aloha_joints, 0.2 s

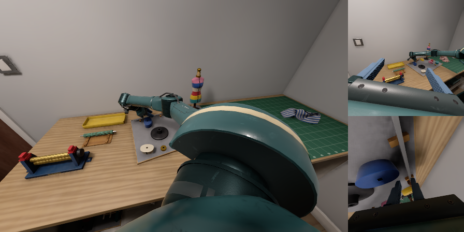R joints 68 43 -72 47 -141 98 137, 520 -561 62, -24 -62 -75, 76 -60 26, 26. L joints 51 36 2 92 -67 86 -47, 496 225 431, 23 -97 -7, -96 -22 -19, 110. Torso joints 403. Base. Head -61 37. Camera 71 -76 525, 39 -70 -60, -87 -49 0
[0.885, 0.627, 0.039, 1.604, -1.175, 1.500, -0.812, 1.00, 1.179, 0.749, -1.260, 0.818, -2.467, 1.710, 2.386, 0.24, 0.403, 0.000, 0.000, 0.000, -1.063, 0.643]

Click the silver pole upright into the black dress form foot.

[0.885, 0.627, 0.039, 1.604, -1.175, 1.501, -0.812, 1.00, 1.188, 0.716, -1.264, 0.696, -2.478, 1.653, 2.356, 0.23, 0.403, 0.000, 0.000, 0.000, -1.063, 0.643]
